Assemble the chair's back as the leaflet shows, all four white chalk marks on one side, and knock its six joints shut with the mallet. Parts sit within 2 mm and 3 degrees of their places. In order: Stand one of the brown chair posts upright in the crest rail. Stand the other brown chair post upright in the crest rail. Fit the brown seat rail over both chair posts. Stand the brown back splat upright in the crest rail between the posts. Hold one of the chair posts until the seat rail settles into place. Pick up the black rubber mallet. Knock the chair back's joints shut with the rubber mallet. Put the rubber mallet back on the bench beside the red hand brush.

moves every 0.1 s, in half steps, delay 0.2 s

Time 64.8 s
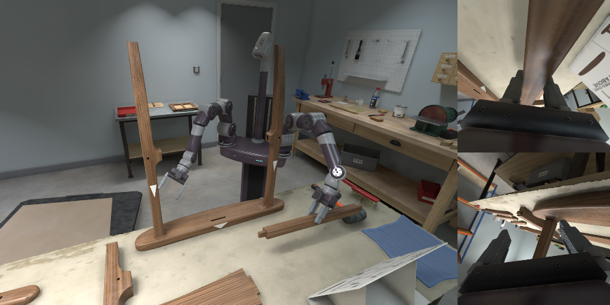C525 R426679502458557429587547486094e473589577 L598673453458585467533481408040e606584525

hold
B501499506
B504498516
B507496528
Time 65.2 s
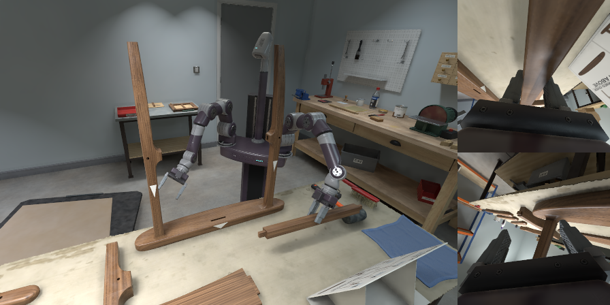C525 R426678501458557429587547486094e473589576 L598673453458585467533481408040e607584526

R499500502 B509494539
B511493550
B513492559
B515491567
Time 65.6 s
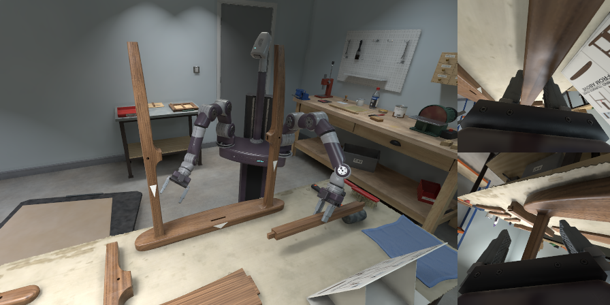C525 R435679488465557426588547495094e474589565 L610674456461585464542481411040e613584530

B516491572
L499496502 B518490576
B518490579
B518490580
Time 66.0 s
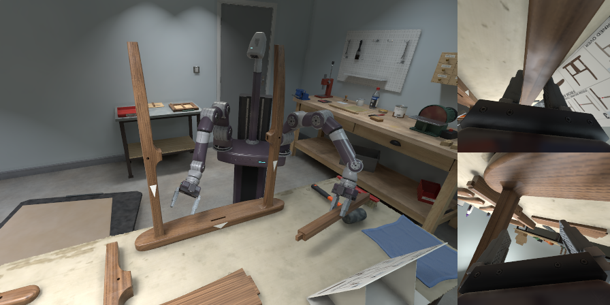C525 R457679463481557420587547512094e480589545 L635673466469585456559481421040e623584540

B518490578
B518490576
B516491570
B514491563
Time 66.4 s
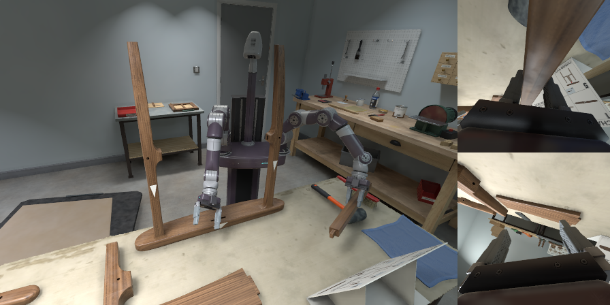C525 R489678439500557418582547532094e492589525 L661674485480585450576481437040e632584553

B513492556
B511494546
B508495535
B505497524
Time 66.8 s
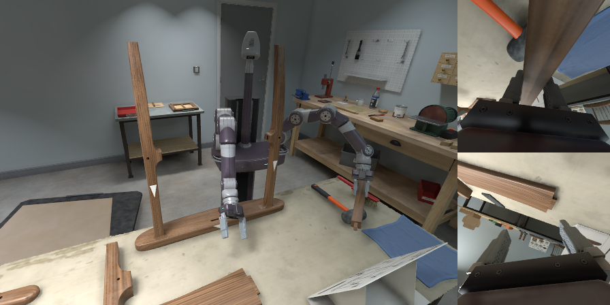C525 R516679426515557419575547547094e503589513 L678673503490585448586481452040e637584564

B503498513
hold
hold
hold
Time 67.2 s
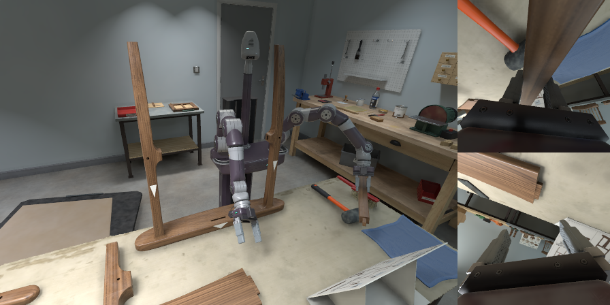C525 R526678423520557420572547551094e506589510 L683674509493585447588481457040e638584567

hold
R497494501500500500460 L498494504500498500500
R492468494503506497460 L504488511502488501500
R484438487508512492460 L511480520502476501500
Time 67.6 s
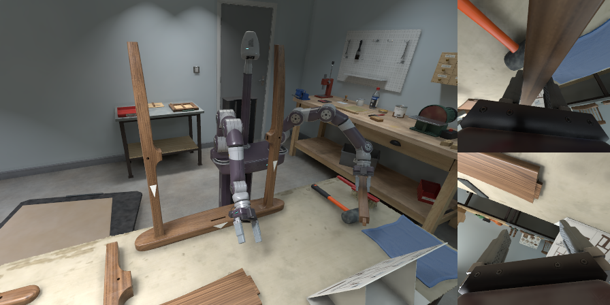C525 R526678423520557420572547551093e506589510 L682674509493585447589481458040e638584567

R479408478511516490460 L515472530504466502500
R474394474514518488460 L515472537506460502500
R470400470516522487460 L516474544510456502500
R467428466519526486460 L514478549513458501500
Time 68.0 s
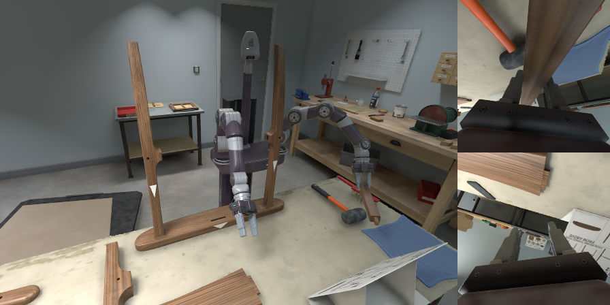C525 R522661419515562423580538546053e504578514 L686670515505586450597483481040e634578570

R464462458520528483479 L513480556513458499500
R460496457523530482500 L513482562514458497500
R460528457522532483500 L515480567512458497500
R463554460520530485500 L516478568509458493500
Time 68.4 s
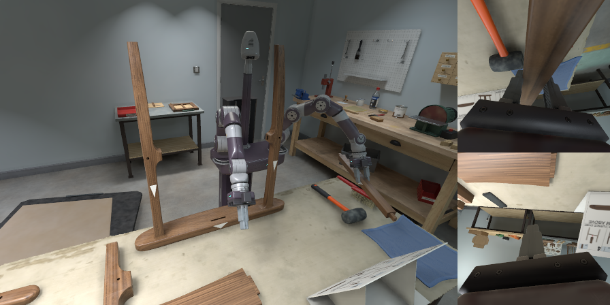C525 R516652410508572431592522533000e503577511 L689666527521591463598483512040e629571573

R469580467515524485500 L517478566507456490500
R474602474514520488500 L515476561500456489500
R475616476513518490500 L515474556494458489500
R479622478511518490500 L513478556490458489500
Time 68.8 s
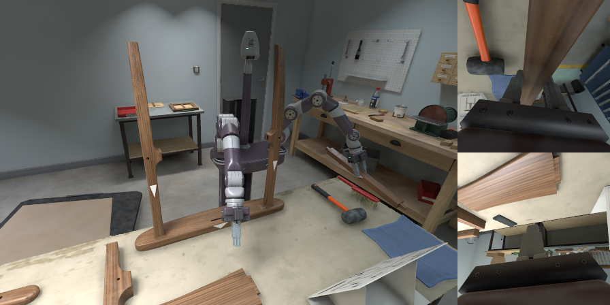C525 R509668402504580440598508517000e501589498 L693663540537590477587476543040e624566577

R482622481508516491500 L513484560485458489500
R485612485507512494500 L514488563481460489500
R489588491503508497500 L518496575481460489500
R494562498 L521502587482460490500
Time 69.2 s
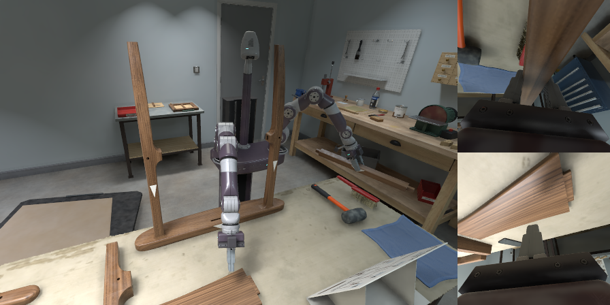C525 R505693398502585447600501506000e500608488 L697660553551584480566476571040e621563582

R499530502498500499500 L522506601482458490500
R500508504e501510498 L521510609484458491500e517504531
Re501508503 L518512616485458489500e512500518
L514516624486458487500e519512537
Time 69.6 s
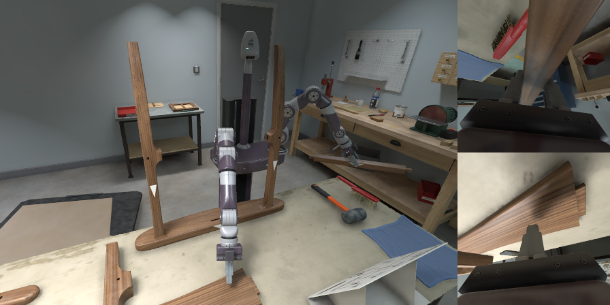C525 R505702398502585447600500504000e500614486 L701661572563577487539483591040e622564588

L508516628488458488500e518518540
L504514628490456489500e518516540
L495516628488456486500e517516542
L488514623488458486500
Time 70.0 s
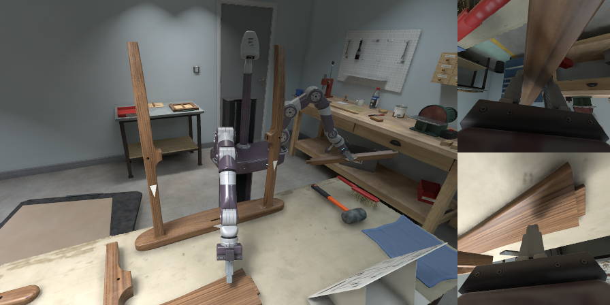C525 R505702398502585447600500505000e500615487 L704665598572570502506491599040e626567597

L484512608490464489500
L484506582493474491500
L489502545496484494500
L496498515
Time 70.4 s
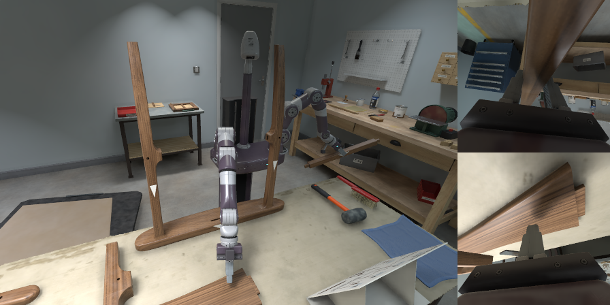C525 R505702398502585447600500505000e500615487 L702668621576563516480500598040e628570605

R498500499 L499496502
hold
hold
hold
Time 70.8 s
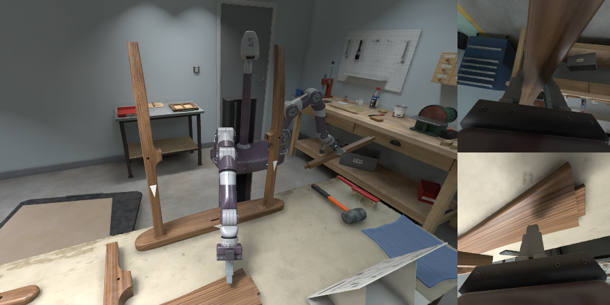C525 R505702397502585447600500505000e500615487 L701669622576563517477501597040e628570606

R497502501
R497506501
R497510501
R497510501
R499510502
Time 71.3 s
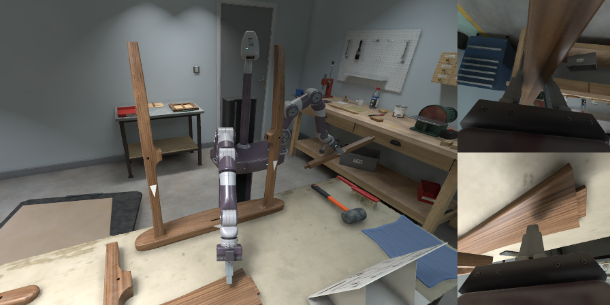C525 R505703398502585447600500505000e500616487 L701669622576563517477500597040e628570606

R499508502
R497510501
R497510501
R497510501
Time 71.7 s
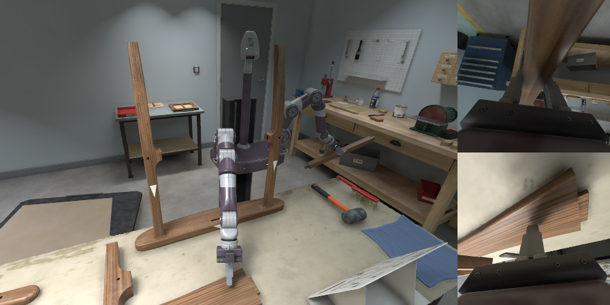C525 R505706398502585447600500505000e500618486 L701669622576563517477501597040e628570606

R500510500
R499510502
R499514502
R497500501
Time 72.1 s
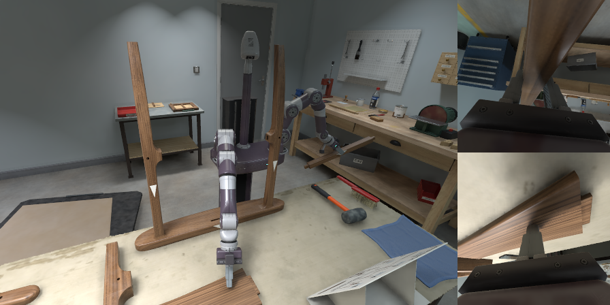C525 R505707397502584446600500505000e500620486 L701669623576563517477501597040e628570606

hold
hold
hold
hold
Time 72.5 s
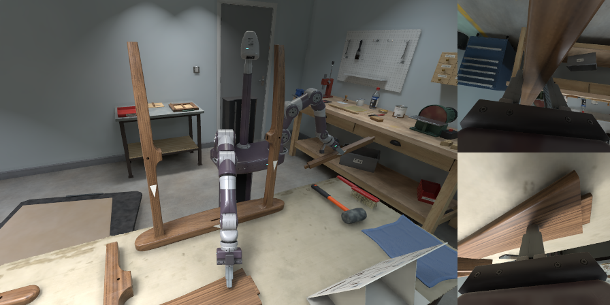C525 R505707397502585447600500505000e500620486 L702669622576563517477500597040e628570606

hold
R500508504
R499514508503498499500
R492516523509498499500
R484518541517500501500
R474520561525500502500
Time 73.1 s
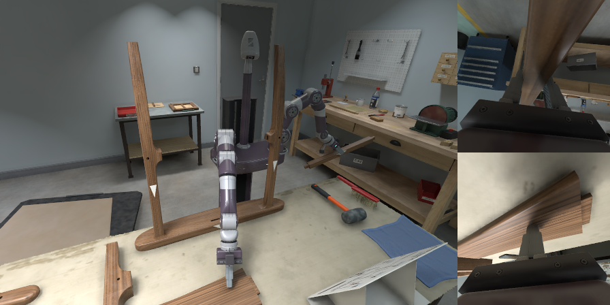C525 R505707398503585447600500505000e500619486 L702669623576563517477501597040e628570606

R467520571530500502500
R464520578532500501500
R467520577532500501500
R471520568528500501500
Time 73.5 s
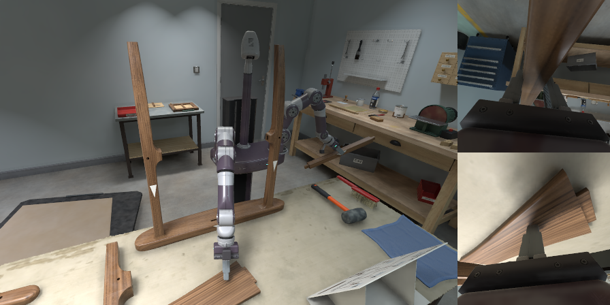C525 R500708409502592460600500506000e497613488 L702669623576563517477501597040e628570606

R474520554523502501500
R485518535
R493518517508500501500
R496516509
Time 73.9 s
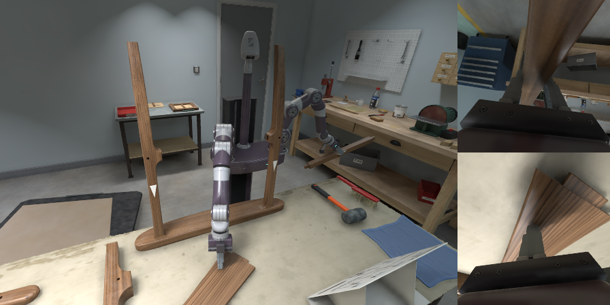C525 R495708421502597475600500505000e495609489 L702669623576563517477501597040e628570606

hold
R497512507504500502540
R497496507504500500540
R503474508503504499540
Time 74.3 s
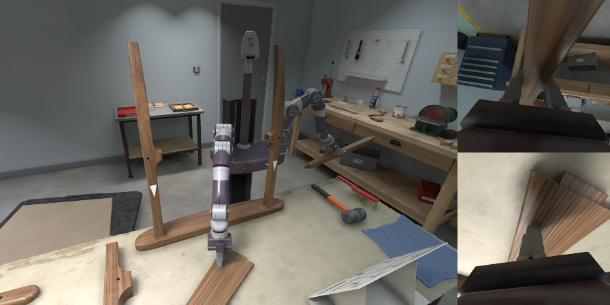C525 R495708421501597477600500505000e495609489 L702669623576563517477501597040e628570606

R517462512505516498540
R533460525510528498540
R544468534515538496514
R551474537518542494500
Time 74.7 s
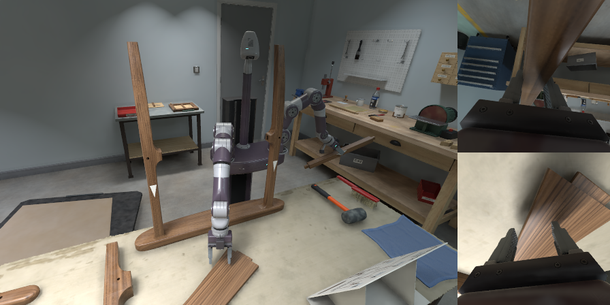C525 R497703424500598481600499497091e498603491 L701669622576563517477500597040e628570606

R553476538519546495500
R553478538518546494500
R547482533515538496500
R535486526512528497500
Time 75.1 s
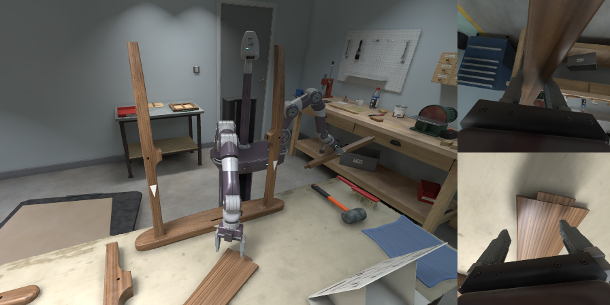C525 R509698431499600493594499466094e504600492 L701669622576563517477500597040e628570606

R518490514508516497500
hold
R499500502
hold
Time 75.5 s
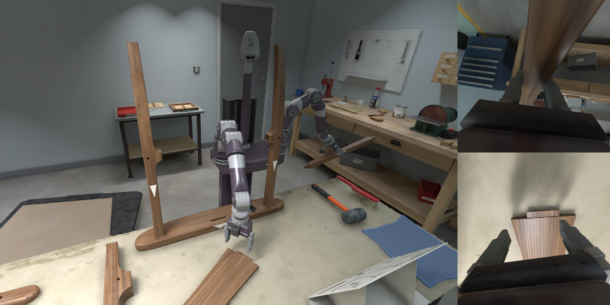C525 R515695436500600500587500450094e506599492 L702669623576563517477501597040e628570606

R499502502500500500500
R506510501500504500500
R517524501500508500500
R525536502500512500500
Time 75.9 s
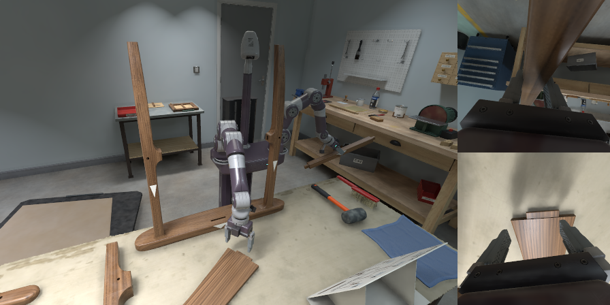C525 R515696436500600500586500450094e507599492 L701669623576563517477501597040e628570606

R529544504498514499500
R523546503499510497500
R514546504499506497500
R506538502500504500500
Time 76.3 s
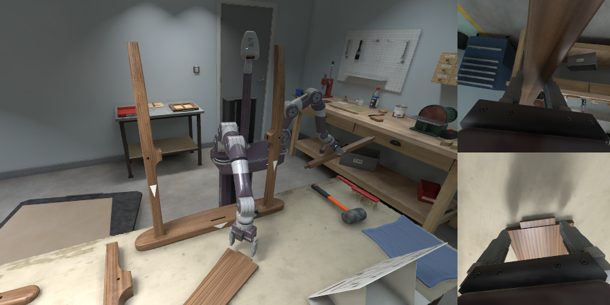C525 R521704436500600500582500443094e510606490 L702669622576563517477500597040e628570606

R502528501
R497514501
R497504501
hold
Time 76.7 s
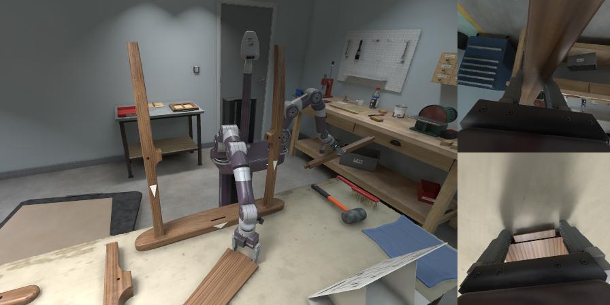C525 R523712436500600501580501441094e511610489 L702669622576563517477500597040e628570606

hold
R497502501
R497506501
R497510501
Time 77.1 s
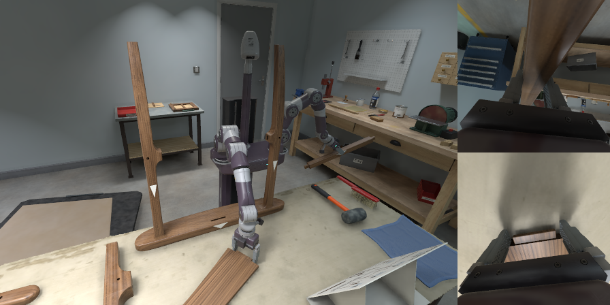C525 R523712436500600500580500441094e511611489 L702669623576563517477501597040e628570606

R497510501
R498510499
R497498501
hold
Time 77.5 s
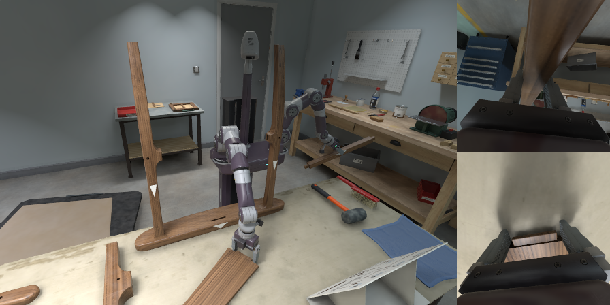C525 R523713436500600500580500441094e511612489 L702669623576563517477501597040e628570606

hold
hold
hold
hold
R498498499498500499460
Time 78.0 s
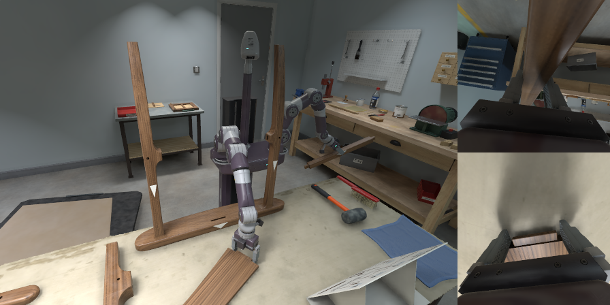C525 R522713436500600500580500441094e511612489 L702669623576563517477501597040e628570606

R498496499498500499460
R497496501500500500460
R497498501500500500490
R497498501500500500490
R497498501500500500490
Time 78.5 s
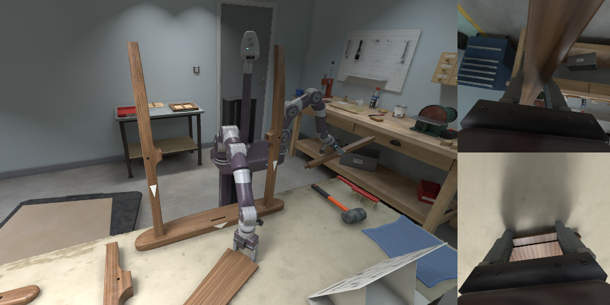C525 R522713436500600500581500441080e511611489 L702669623576563517477500597040e628570606

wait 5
R496498500
hold
hold
hold
hold
R498492499e500494500 L497488501e498492499
R498482499e500486500 L497480501e498484499
R497474501e500476500 L497472501e500474500
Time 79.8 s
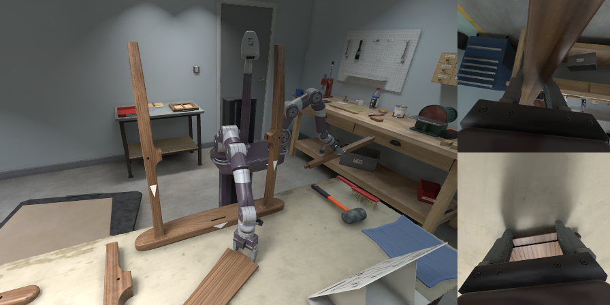C525 R522713436500600500581500441080e511611489 L702668622576563517477500597040e628570606

R497466501e500468500 L496466500e500468500
R497458501e500462500 L497458503e500460500
R499450502e500454500 L497452503e498456499
R497444501e501448503 L497446501e494452498
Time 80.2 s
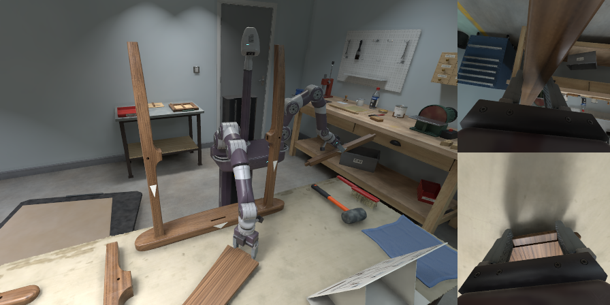C525 R522706436500600500581500441080e511605489 L701662622576563517477500597040e628563606

R497442501e501448503 L497444501e491450496
R497450501e499454502 L497448501e494454498
R499456502e500458500 L497454501e500458500
R499456502e500458500 L497456501e502458501
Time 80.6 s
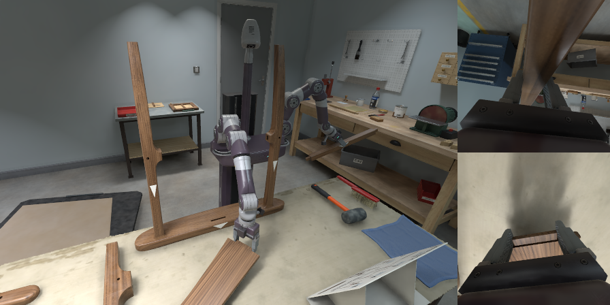C525 R522695436500600500581500441080e511594489 L701651622576563517477500597040e627553606

R499452502e500454500 L497452501e498454499
R497450501e500452500 L497450503e498454499
R497450501e500454500 L497452503e498454499
R497454501e500456500 L497454501e500456500
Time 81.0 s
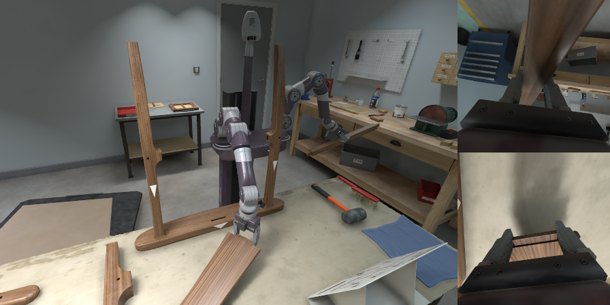C525 R522686436500600501581500441080e511585489 L701642622576563517477500597040e627544606

R500452500e502456501 L497452501e500456500
R500454500e502456501 L497454501e500456500
R497452501e502454501 L497452503e498456499
R497454503e500456500 L497454503e500458500
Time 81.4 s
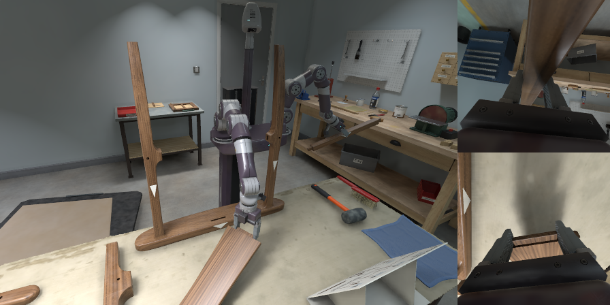C525 R522677436500600501580500441080e511575489 L701632622576563517477500597040e627535606

R497456501e500458500 L497456503e500458500
R497454501e500458500 L497454501e498458499
R499454502e501458503 L497454501e498458499
R499454502e502458501 L497456501e500458500
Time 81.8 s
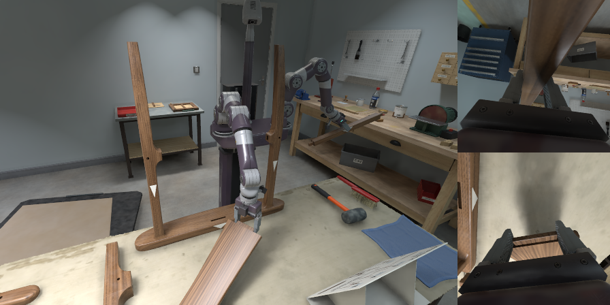C525 R522668436500600501581500441080e511566489 L701624622576563517477500597040e627526606

R497454501e500456500 L497456503e500458500
R497454501e500458500 L497456503e500458500
R497454501e500456500 L497452501e498456499
R497454501e500456500 L497454501e498458499
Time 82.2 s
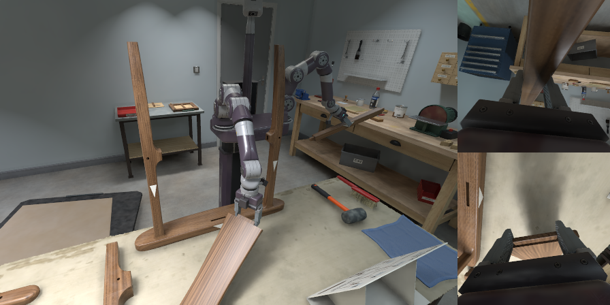C525 R522659436500600501581500441080e511557489 L701615622576563517477500597040e627517606

R497456501e500458500 L497456501e500460500
R499454502e502458501 L497456503e500458500
R499454502e502458501 L497456503e500458500
R497454501e500458500 L497454503e498458499
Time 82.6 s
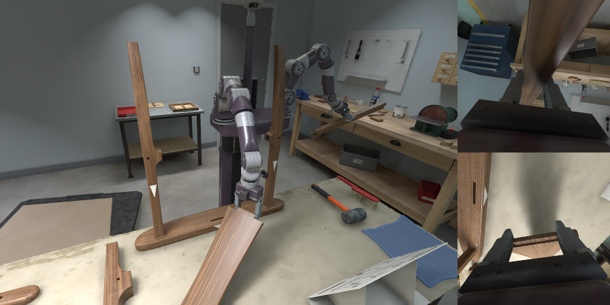C525 R522650436500600501581500441080e511549489 L701606622576563517477500597040e627508606

R497456501e500458500 L497456503e498458499
R497456501e500458500 L497454501e498458499
R497456501e500458500 L497456501e501458498
R497456501e500458500 L497456503e500458500
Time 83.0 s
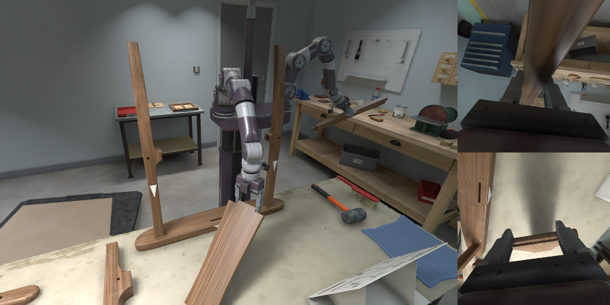C525 R522641436500600501581500441080e511540489 L701597622576563517477500597040e627499606

R497458501e500460500 L497460503e502460501
R499464502e500464500 L497464503e506464501
R497472501e500472500 L497472501e506472501
R497478501 L497480501e503482499
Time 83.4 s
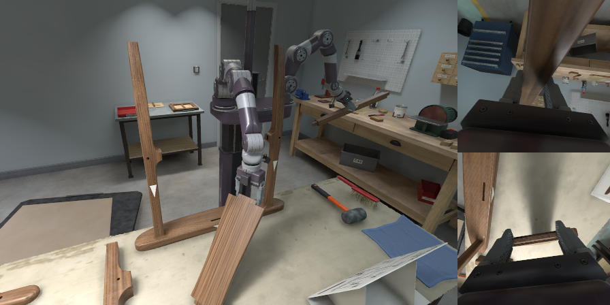C525 R522634436500600501581500441080e511532489 L701589622576563517477500597040e628491606

hold
hold
L497494503
hold
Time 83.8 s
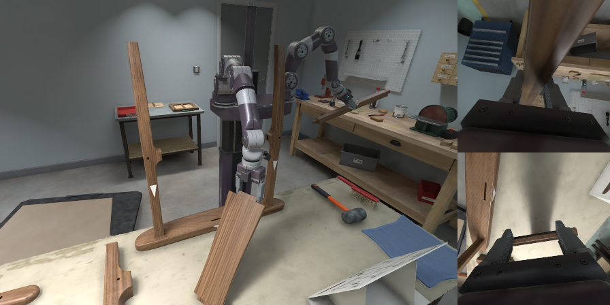C525 R522632436500600500581500441080e511530489 L702588622576563517477500597040e628489606

hold
R497476503
R497456503
R497440501
R499436502
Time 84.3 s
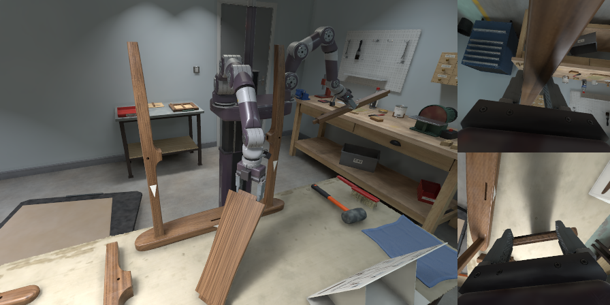C525 R522628436500600501580500441080e511527490 L702587622576563517477500597040e628489606

R497440501
R497444501
R497446501
R497444501
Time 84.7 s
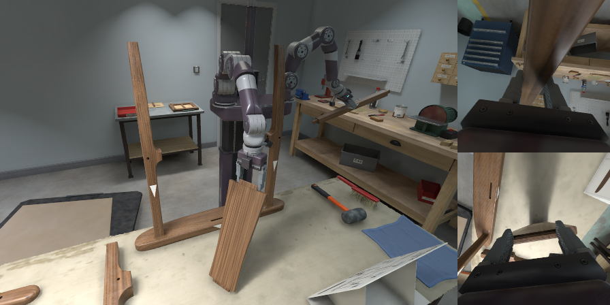C525 R522616436500600500581500441080e510519492 L702588622576563517477500597040e628489606

R497438501e498458510 Le496498498
R497432503e498452510 Le494500498
R493428506e497452512 Le494500498
R489432510498496499500e493454521
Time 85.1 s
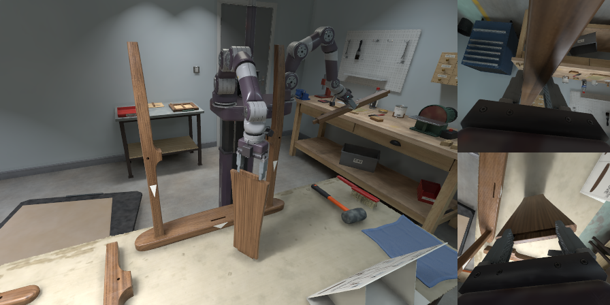C525 R522604436500600501581500441080e510510494 L702587622576563517477500597040e628489606

R479444524498492499500e489454526 Le496498498
R468456539500488500500
R457470554502484501500
R450478561500480500500
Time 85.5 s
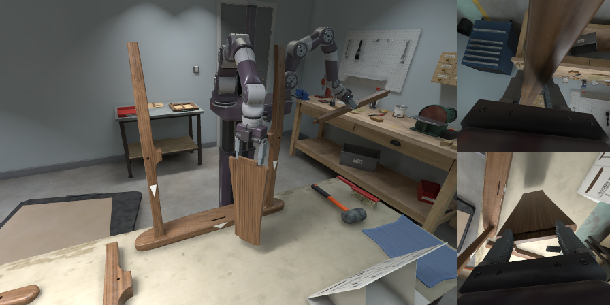C525 R519593441500600499584500445080e507500500 L702588622576563517477500597040e628489606

R448482565502480501500
R446482564504480502500
R446482564502480501500
R448484565500480500500
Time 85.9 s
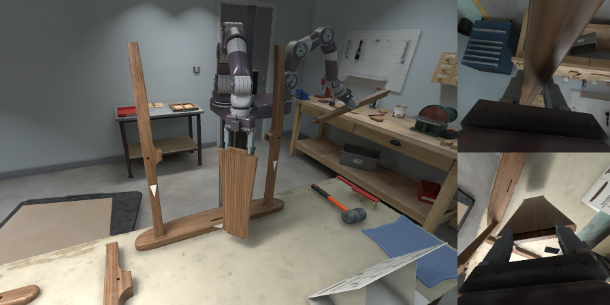C525 R509590454500600500591500458080e502491510 L702587623576563517477501597040e628489606

R447484567501480503500
R447484567503478503500
R448484565502480501500
R446486564502480501500
